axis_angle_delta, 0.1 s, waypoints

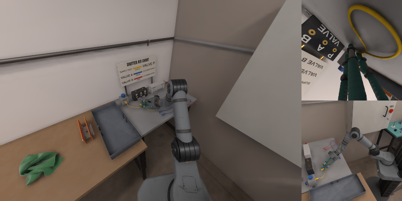R 741 111 23, 62 59 -51, -37 -35 -86, 28. Head -10 40. Camera 24 154 657, 76 -13 -64, -17 -99 0

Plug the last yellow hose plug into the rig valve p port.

position: 0.0 0.3 -0.3; rotation: 0.00 -0.01 -1.00 4.3; gripper: 0.0
head: -0.2 0.1
